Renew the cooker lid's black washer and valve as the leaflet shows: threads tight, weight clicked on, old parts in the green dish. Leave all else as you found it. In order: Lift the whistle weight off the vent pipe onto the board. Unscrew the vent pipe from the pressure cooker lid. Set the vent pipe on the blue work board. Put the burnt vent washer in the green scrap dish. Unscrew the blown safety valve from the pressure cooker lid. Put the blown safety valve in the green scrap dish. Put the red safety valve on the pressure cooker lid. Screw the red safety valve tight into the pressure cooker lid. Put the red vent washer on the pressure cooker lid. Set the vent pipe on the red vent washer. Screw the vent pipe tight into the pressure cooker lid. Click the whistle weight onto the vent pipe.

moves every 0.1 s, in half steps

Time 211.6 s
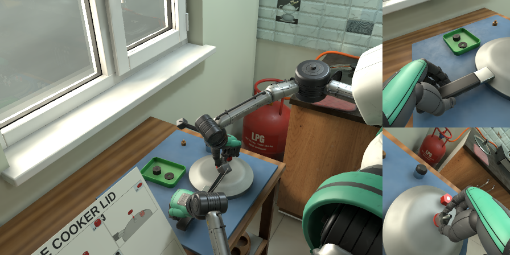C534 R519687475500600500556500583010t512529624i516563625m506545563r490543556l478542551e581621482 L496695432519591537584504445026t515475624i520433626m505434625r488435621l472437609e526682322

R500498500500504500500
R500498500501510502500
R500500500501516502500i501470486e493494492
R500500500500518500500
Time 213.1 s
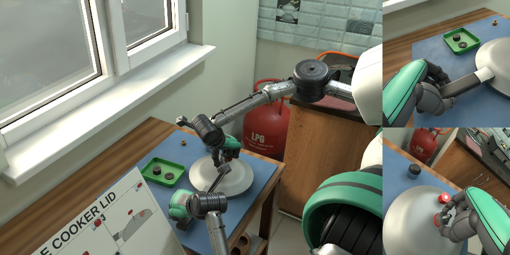C534 R519687475500600500566500575014t510527624i517566626m506545563r490543556l478542551e580620479 L496695432519591536583504445026t515475624i521433626m504434625r487435622l472437609e526681322

Rt502493500i500506500m500499503r500499502l500499501
Rt503492500i499509499m500499506r500497503l500500503
R501498502t503495500i498508499r500498506l500499503
Ri498503499m500500506r500499504l501498506
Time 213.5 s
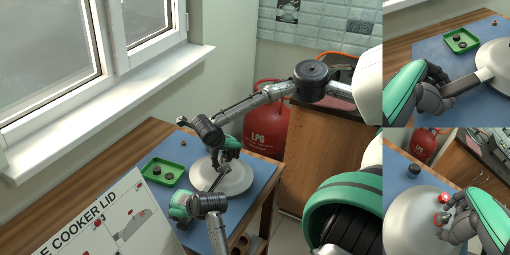C534 R519687475500600500566500575025t514519624i516575625m506544568r490540559l478541554e580620479 L496695432519591536584504445026t515475624i521433626m504434625r487435622l472437609e526681322

R501490502t501500500i499500500m500500505r500500503 Lm500507498l501503500
R500464500m500499505r500500502l500500503e503462496
R501442506499494503500t501496500i500504500r500500502l500500502e511446503
R501438522499474510500t501494500i500505500r500500502e534444525
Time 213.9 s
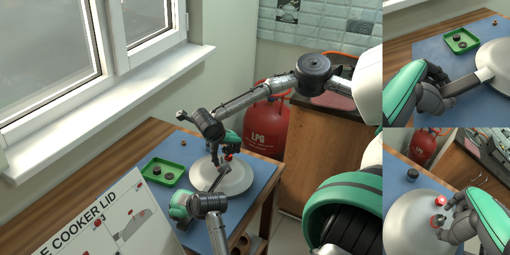C534 R519680475499600500565501576026t514518624i515576625m506543574r490540563l478540558e581614480 L496695432519591536584504445026t515475624i521433626m504434625r487435621l472437609e526681322

R504452548498454517500r500500502
R504470582497436524500r500500502l501500501
R502486604500424530500
R502498613504420532500
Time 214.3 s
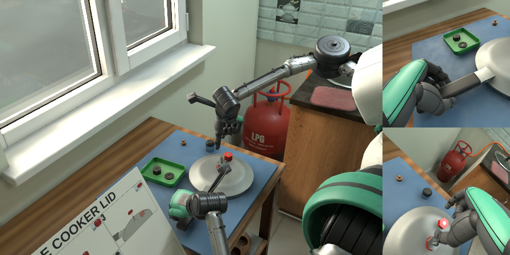C534 R518673487486599496534508594033t515513624i515580625m506543574r490540565l479539559e598607493 L496695432519591536583504445026t515475624i521433626m504434625r487435621l472437609e526681322

R502510608509422534500e635514563
R503530597512428534500e621524546
R502548574513438532500e597538531
R503554546511456524500
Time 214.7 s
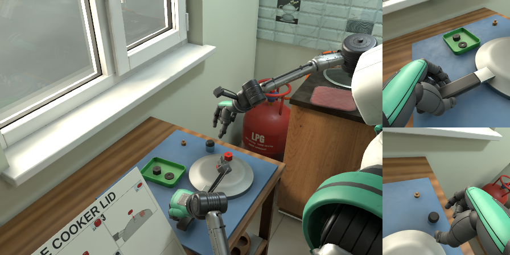C534 R518678510466593490475501597033t515513624i515580625m506543574r490540566l479539560e622612504 L496695432519591536584504445026t515475624i521433626m504434625r487435621l472437609e526681322

R502550524508474514500
R500530509504488507500
L500498500
hold
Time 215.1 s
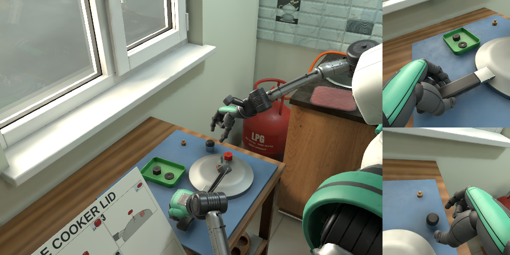C534 R518685513461591489463496593033t515513624i515580625m506543574r490540566l479539560e626616505 L496695432519591536584504445026t515475624i521433626m504434625r487435621l472437609e526681322

hold
hold
R492516498t500502500i500499500
R482530496
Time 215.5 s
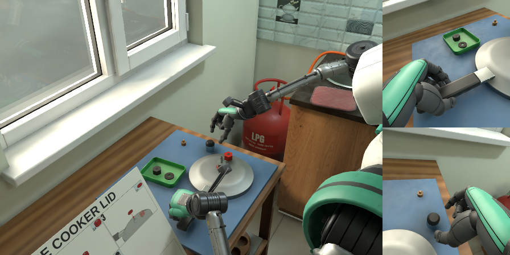C534 R517687513461591489463496593032t515514624i515579625m506543574r490540566l479539560e626617505 L496695432519591536584504445026t515475624i521433626m504434625r487435621l472437609e526681322

R478540494t500509499i500492499m500500499r500500499l500500499
R479540495t500502500i500498500m500500501r500500501l500499500
R484536495t500505500i500495500m500501500r500500501l500500499
R489528497t501516498i502485498m500500498r500501498l500500498e480510497
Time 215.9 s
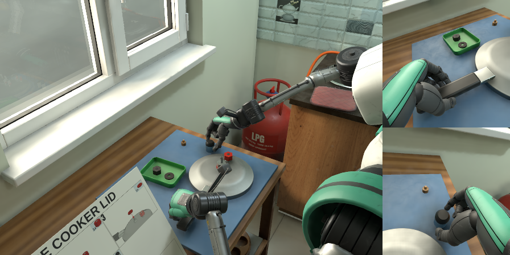C534 R513695512461591489463496593024t515519624i515574625m506544574r490540566l479539559e620621504 L496695432519591536584504445026t515475624i521433626m504434625r487435621l472437609e526681322

R495516498t500503500i500496500m500501500r500501500l500501500
Rt499496501i499504501m500500501l500500501
Rt499492501i498508501r500500501
Rt501509498i501491498m500500499r500500499l501500500
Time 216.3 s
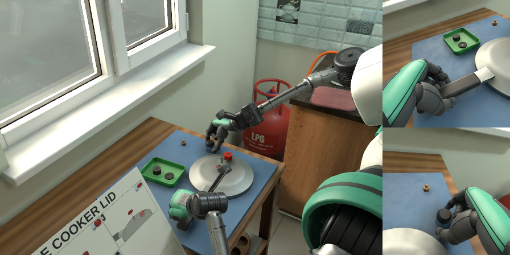C534 R512696512461591489463496593025t515519624i515575626m506544574r490541566l478539560e618622504 L496695432519591536584504445026t515475624i521433626m504434625r487435621l472437609e526682322

Rt502524494i503476494m500500497r500500497l501500497
Rt500505500i500495500m500500501r500499500l501500500
Rt500502500i500498500m500500501l500500501 Ll502503499
Rt501514497i501487497m500500499r500500499l500500499
Rt503526491i504475491m500500497r500500497
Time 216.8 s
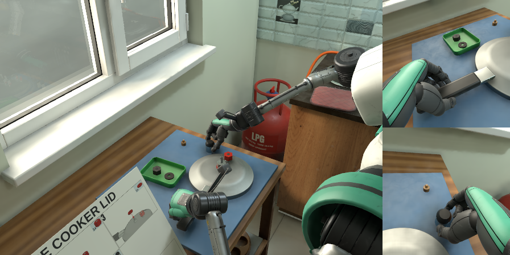C534 R512696512461591489463496593015t515526624i516568625m506544573r490540565l479539559e618622504 L496695432519591536584504445026t515475624i521433626m504434625r487435621l473437609e526682322

Rt503528490i504473489m500500497
Rt503529490i504471489m500500497r500500497l501500498
Rm500500497r500500497l501501498
Rt502522493i503479493m500500497l501501498
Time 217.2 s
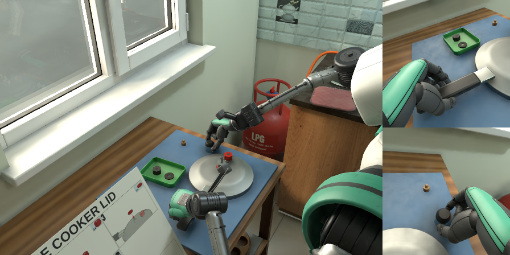C534 R512696512461591489463496593013t515527624i515567625m507544569r490540561l479540556e618622504 L496695432519591536584504445026t515475624i521433626m504434625r487435621l473437609e526682322

Rt501513497i502487497m500500497r500500497l500500498
R500494500t501512497i501488497m500500497l500500498
R500482500m500500497r500501497l500500498
R501462497500496500500m500500497l500501498
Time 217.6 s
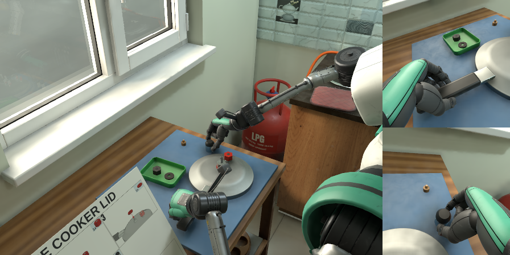C534 R512695512461591489463496593014t515526624i515567625m507544565r490540558l479540553e619621504 L496695432519591536584504445026t515475624i521434626m504434625r487435621l473437609e526682322

R504444491500492500500
R507424485500486500500t501515496i502486496m500501498r499501499l500501499e530462502
R512408475500482500500t502518495i503483495l500501499e534452500 Lr501502499l500503499
R519410455500480500500t502521494i504480493r500502499
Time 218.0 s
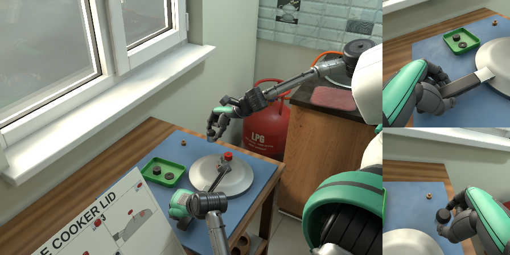C534 R514680509462591485455496589014t515527624i515567625m507545563r490541557l478541552e624614504 L496695432519591536584504445026t515475624i521433626m504434625r488435621l472437609e526681322

R530434429499476498500t502524493i504477492
R536458412500476500500t503526491i504474490
R540482403500478500500t503529489i504472489e528488501
R535494410500482500500
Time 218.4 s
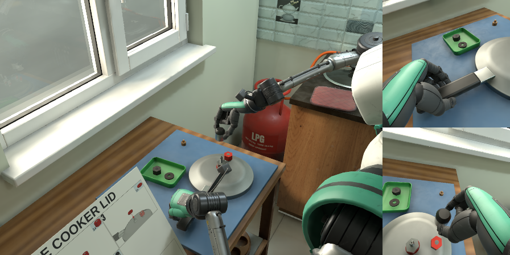C534 R521670491465591480442495581013t515527624i515567625m507545562r490543556l478542551e632610504 L496695432519591536584504445026t515475624i521433626m504434625r488435621l472437609e526681322

R529500427497486499500
R518500454497490499500
R509502479
hold
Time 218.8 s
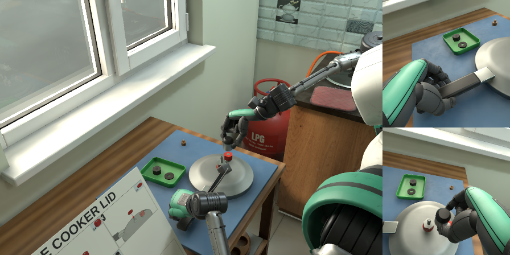C534 R525670481466591477436496577013t515528624i515567625m507545562r490543556l478542551e634610505 L496695432519591536584504445026t515475624i521433626m504434625r488435621l472438608e526682322

hold
hold
R493500492 Lr500501500
R485502485
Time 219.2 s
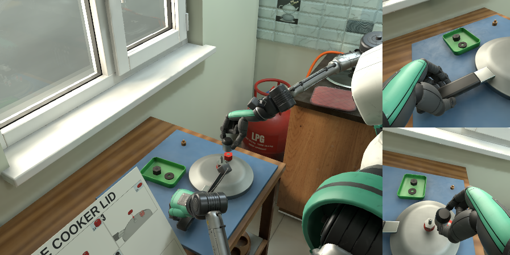C534 R524671480467591477436496576013t515528624i515567625m507545562r490543556l478542551e633610504 L496695432519591536584504445026t515475624i521433626m504434625r488435621l472437608e526682322

R476504481
R473506480
R482512485
R491516491
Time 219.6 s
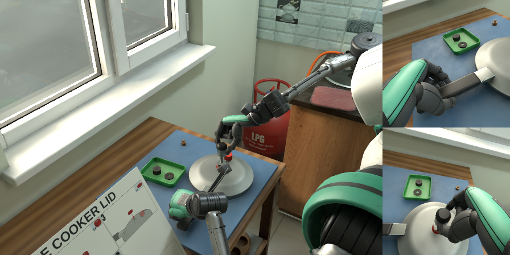C534 R519673476467591477436496577013t515528624i515567625m507545562r490543556l478542551e627610504 L496695432519591536584504445026t515475624i521433626m504434625r488435621l472437608e526682322

R496510497501500502500
hold
R502500499
hold
hold
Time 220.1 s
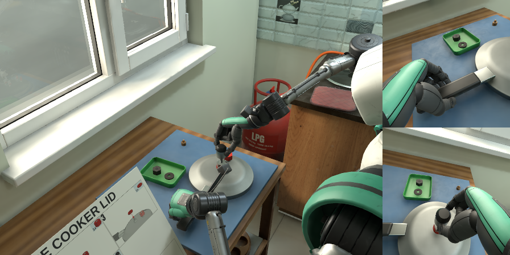C534 R519674476466591477436496576013t515528624i515567625m507545562r490543556l478542551e626611504 L496695432519591536584504445026t515475624i521433626m504434625r488435622l472437608e526682322

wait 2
R503502501
R503504501e496496497
R500508500
R499508498
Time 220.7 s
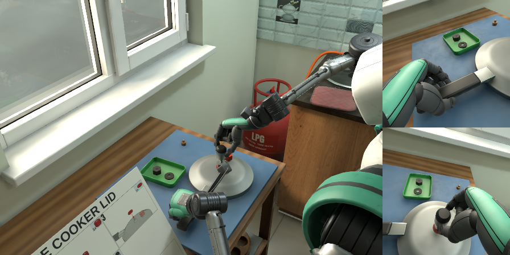C534 R519676476466591477436496576013t515528624i515567625m507545562r490543556l478542551e626611504 L496695432519591536584504445026t515475624i521433626m504434625r488435622l472437608e526681322

R502510499
R502508499
R500508500
R500508500
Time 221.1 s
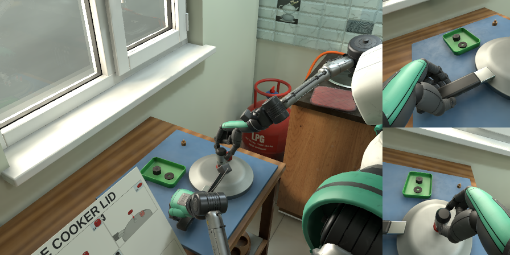C534 R519678476466591477436496576013t515528624i515567625m507545562r490543556l478542551e625612504 L496695432519591536584504445026t515475624i521433626m504434625r488435622l472437608e526681322

R500508500
R500508500
R502508499
R502508499
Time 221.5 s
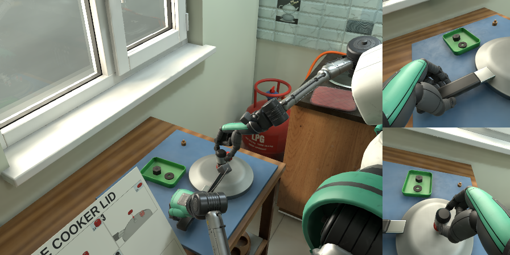C534 R519680476466591477436496577013t515528624i515567625m507545562r490543556l478542551e625613504 L496695432519591536584504445026t515475624i521433626m504434625r488435622l472437608e526681322

R500508500
R500506500
R500506500
hold
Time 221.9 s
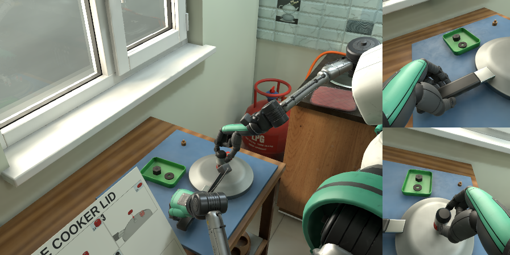C534 R519681476466591477436495576013t515528624i515567625m507545562r490543556l478542551e625614504 L496695432519591536584504445026t515475624i521433626m504434625r488435622l472437609e526681322

hold
R500498500 L500500500
hold
hold
hold
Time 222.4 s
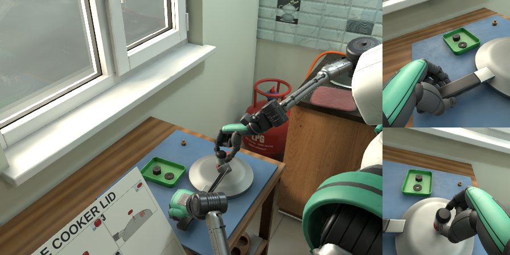C534 R519680476466591477436496577013t515528624i515567625m507545562r490543556l478542551e625614504 L496695432519591536584504445026t515475624i521433626m504434625r488435622l472437608e526681322

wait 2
R499502498
hold
R500506500 Li500516495r499502500l502503499
R500508500
R500510500
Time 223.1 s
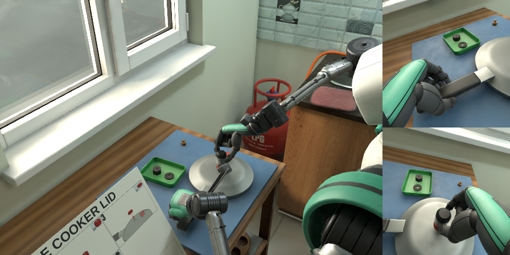C534 R519681476466591477436495576013t515528624i515567625m507545562r490543556l478542551e625614504 L496695432519591536584504445026t515475624i521433626m504434625r487435622l473437608e526681322

R499514498
R499516498 Lr500503499l501502500
R500516500
R500518500
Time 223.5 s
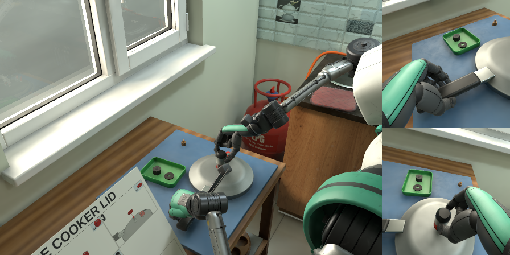C534 R519681476466591477436495576013t515528624i515567625m507545562r490543556l478542551e625615504 L496695432519591537584504445026t515475624i521433626m504434625r487435622l473437609e526681322

hold
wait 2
R499512498
R499508498
R499504498
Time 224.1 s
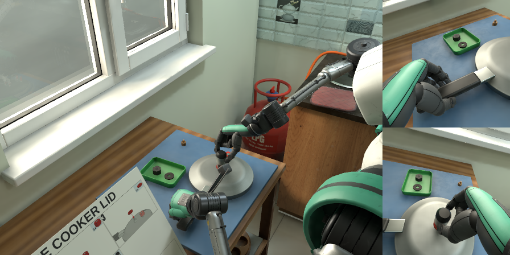C534 R519681476466591477436495576013t515528624i515567625m507545562r490543556l478542551e625615504 L496695432519591536584504445026t515475624i521433626m504434625r487435622l473437609e526681322

R499500498 Lm500508497l500503499
R499498498
R499496498
R499496498
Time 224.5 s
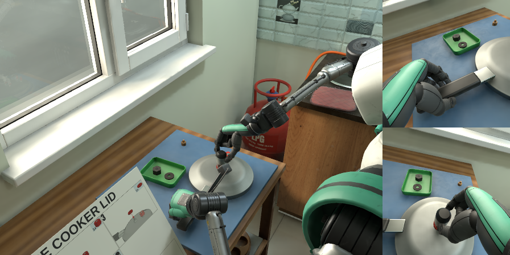C534 R519681476466591477436496577013t515528624i515567625m507545562r490543556l478542551e625615504 L496695432519591536584504445026t515475624i521433626m504434625r487435622l472437608e526681322

R499496498
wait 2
Rt501514496i502485496 Lt501484496i500509498m500504499r500501500l500501500
Rt501500500i500499500 Lt500499500i500501500m500501500r500500501l500499500
Rt500499500i500501500 Lt500501500i500499500m500499500r500499500
Rt500499500i500501500 Lt500501500i500498500m500498500r500498500l500498500
Rt500499500i500501500 Lt500501500i500498500m500497500r500497499l500498500
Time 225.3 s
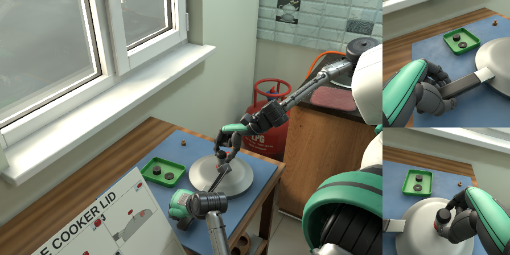C534 R519680476466591477436495576017t514526624i514570625m507545562r490543556l478542551e625614504 L496695432519591536584504445030t515477625i521431626m504432625r487434622l472436608e526681322

Rt500498500i500502500 Lt500502500i500497500m500497500r500497500l500497500
Rt501491500i501507500m500499504r500500503l500499503 Lt500507500i500493500m500492500r500491500l500488500
Rt501493500i501507500m500499506r500499504 Lt500508500i500492500m500492500r500490500l500487500
Ri501504500m500500507r500498507l501498506 Lt500505500r501492500
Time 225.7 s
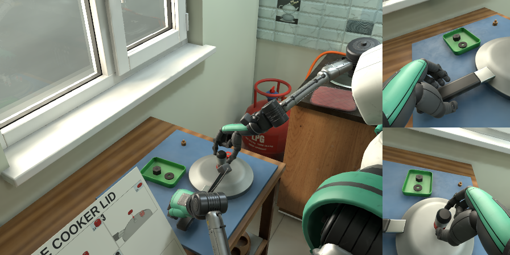C534 R519680476466591477436496576026t515519624i515576625m507544567r490542559l478541554e625614504 L496695432519591536584504445045t515484625i521424626m504424626r487424622l473423609e526682322

Ri500499500m500500506 Ll500495500
Ri500499500m500500506r499500503l500500503 Lt500499500
R500500500r500500502l500500502
R500494500t500494501i500506500r500500502l500500502 L500492500t500503500i500497500m500496500r500496500l500496500
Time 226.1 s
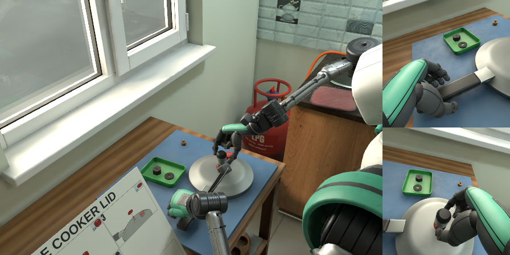C534 R519680476466591477436496577027t515518624i515576625m507544574r490541564l478540558e625614504 L496695432519591536584504445046t515484625i521422626m504423626r488422622l473420609e526682322

R500482500t500489501i500511500 L500478500t500509500i500491500m500490500r500490500l500490500
R501468502t500487500i500513500r500500502 L502464499t500511500i500489500m500489500r500489500l500489500
R504460503r500499501 L504454498
R509454509i500504500e522474499 L506444494
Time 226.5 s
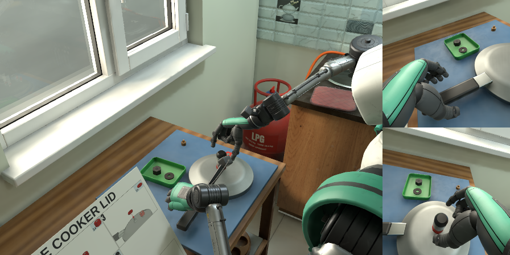C534 R520674477466591477436496577046t515505624i515589626m507544574r490540566l479540559e626612504 L496687431519591537584504446068t515494625i521411626m504412626r488411622l472409608e524681324

R519448522 L512430489
R529444536 L523420483
R542446548 L531412481m500499500
R545452548 L530416479
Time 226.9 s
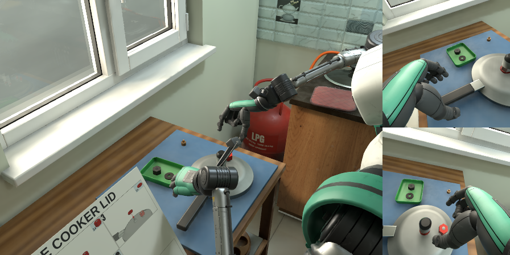C534 R526662485466591477436495577047t515504624i515589626m507544574r490540566l479540559e637609504 L501670428519591537584505446069t515495625i521411626m504411626r488411622l472409608e519678326

R536460542 L524430482
R524474528 L516454487
R509488513 L506478494
L502494499
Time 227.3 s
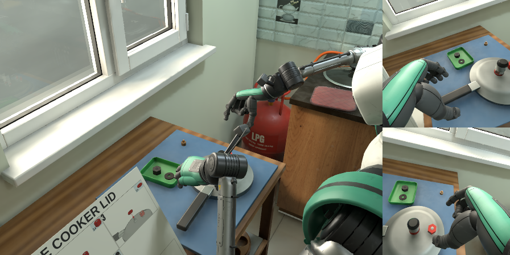C534 R531658489466591477436496576047t515504624i515589626m507544574r490540566l479540559e645609504 L504662426519591537584504446069t515495625i521411626m504411626r488411622l472409608e515676330

hold
hold
hold
hold
